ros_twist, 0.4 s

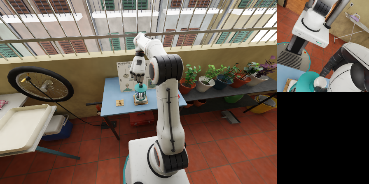R 555 40 1111, 0 -1 -100, -96 29 0, 13, tips 21 43 176, 22 90 178, 9 64 89, -15 61 79, -31 59 73. Base. Head -9 49. Camera 19 145 1615, 65 -10 -75, -15 -99 0

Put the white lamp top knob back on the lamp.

twist: {linear: {x: -0.002, y: 0.006, z: 0.008}, angular: {x: 0.01, y: 0.00, z: 0.02}}
gripper: {position: 0.000}
thumb: {thumb_x: -0.005, thumb_y: -0.018, thumb_z: 0.005}
index: {index_x: -0.001, index_y: 0.018, index_z: 0.006}
middle: {middle_x: 0.000, middle_y: 0.000, middle_z: 0.000}
ring: {ring_x: 0.000, ring_y: 0.000, ring_z: 0.000}
little: {little_x: 0.000, little_y: 0.000, little_z: 0.000}
cmd_vel: {linear: {x: 0.000, y: 0.000}, angular: {z: 0.000}}
head: {pan: 0.00, tilt: 0.00}
